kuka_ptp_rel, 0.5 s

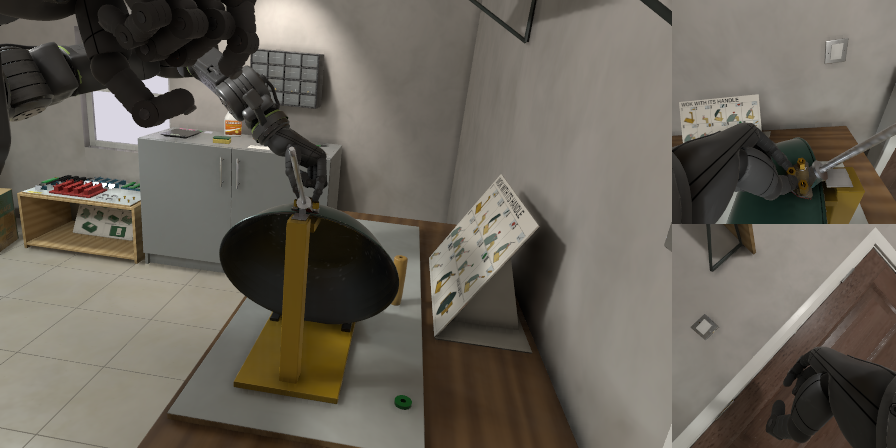R joints 84 63 -56 113 42 -65 50, 602 -278 509, 64 0 -77, 77 0 64, 11, tips 14 23 91, 14 56 92, 5 36 62, -8 34 55, -17 33 50. L joints 119 62 -122 116 61 -44 102, 565 216 314, 20 -49 -85, -92 -38 0, 1, tips 12 -29 105, 14 -49 106, 6 -36 62, -8 -34 56, -18 -33 50. Torso joints 783. Base. Camera 701 -532 538, -11 94 -33, 99 15 8

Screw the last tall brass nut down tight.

R: PTP_REL {A1 0.01, A2 -0.06, A3 -0.01, A4 -0.06, A5 -0.01, A6 -0.01, A7 -0.02}
R: GRIP(10.8)
L: PTP_REL {A1 -5.46, A2 0.61, A3 4.47, A4 -13.74, A5 43.53, A6 9.85, A7 -63.16}
L: GRIP(0.4)
L: SET_thumb({thumb_x 0.2, thumb_y -3.4, thumb_z -1.9})
L: SET_index({index_x 0.1, index_y 4.8, index_z -2.5})
L: SET_middle({middle_x 0.0, middle_y 0.0, middle_z -3.3})
L: SET_ring({ring_x 0.0, ring_y 0.0, ring_z -3.1})
L: SET_little({little_x 0.7, little_y 0.0, little_z -2.6})
